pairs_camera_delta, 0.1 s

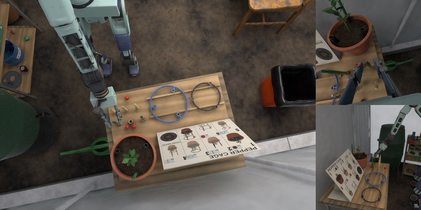R -204 77 965, 14 69 71, -97 24 -4, 39. Base. Camera 1097, 0 -17 -99

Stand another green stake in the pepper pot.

position x=+0 y=+3 z=+4 rotation rx=-0.1 ry=+0.2 rz=-0.1 grip=-37 | base forward=+0 left=+0 turn_left=+0.0
